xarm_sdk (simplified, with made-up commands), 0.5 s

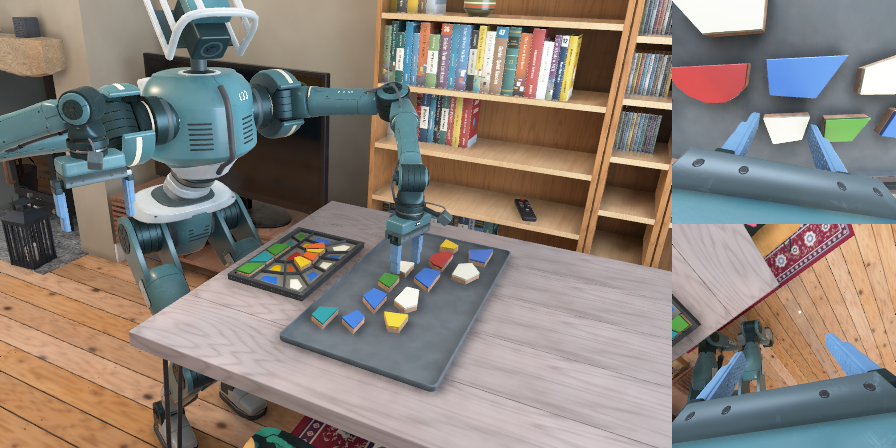R 260 -362 207, 0 0 -100, 0 -100 0, 110. L 532 222 27, 0 0 -100, 7 -100 0, 66. Base. Camera 1280 -700 621, -67 63 -39, 67 74 2
right.set_servo_cartesian([259.7, -361.6, 207.5, -180.0, 0.0, 0.0])
right.set_gripper_position(850)
left.set_servo_cartesian([531.9, 221.6, 26.5, -180.0, 0.0, 4.1])
left.set_gripper_position(512)
base.move(0.0, 0.0, 0.0)

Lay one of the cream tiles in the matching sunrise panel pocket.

right.set_servo_cartesian([259.9, -361.8, 207.5, -180.0, 0.0, 0.0])
left.set_servo_cartesian([531.7, 221.7, 24.7, -180.0, 0.0, 4.1])
left.set_gripper_position(389)
base.move(-0.2, 0.2, 0.0)
